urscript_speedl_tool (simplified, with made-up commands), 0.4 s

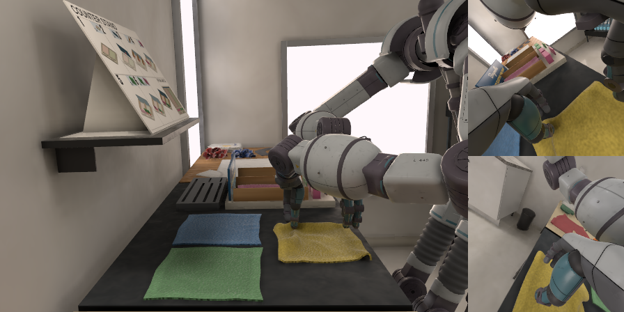R 300 356 966, 0 100 -1, -7 -1 -100, 62, tips 21 17 153, 30 99 154, 6 99 154. L 165 399 1074, -1 100 1, -8 0 -100, 28, tips 22 -34 154, 30 -82 154, 6 -82 154. Base. Camera 434, -1 18 98, 100 4 0

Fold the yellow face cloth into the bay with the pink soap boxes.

right: speedl(in_tool([0.000, 0.000, 0.000, 0.00, 0.00, 0.00]), a=5)
right: rq_move(122)
right: set_thumb([0.000, 0.000, 0.000])
right: set_index([0.000, 0.000, 0.000])
right: set_middle([0.000, 0.000, 0.000])
left: speedl(in_tool([-0.001, -0.001, -0.044, 0.00, 0.00, 0.00]), a=5)
left: rq_move(143)
left: set_thumb([0.000, 0.035, 0.000])
left: set_index([0.000, -0.031, 0.000])
left: set_middle([0.000, -0.031, -0.002])
set_base([0.000, 0.000, 0.000])
